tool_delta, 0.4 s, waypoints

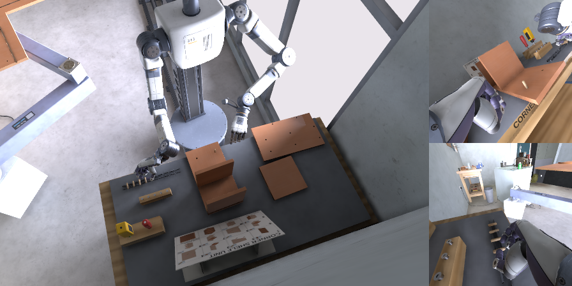R -344 1375 450, -16 76 -63, -97 0 25, 7, tips 17 31 106, 18 63 108, 6 43 74, -10 40 66, -21 39 59. L 91 1345 644, -20 83 -52, 14 55 82, 0, tips 21 -44 80, 17 -47 124, 6 -44 74, -10 -40 66, -22 -39 60. Base. Camera 1412, 0 90 43, 100 0 0

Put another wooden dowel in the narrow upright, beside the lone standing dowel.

R494500508500500500501t500500500i500500500m500500500r500500500l500500500 L500500500t500500500i500500500m500500500r500500501l500500500 B500500500
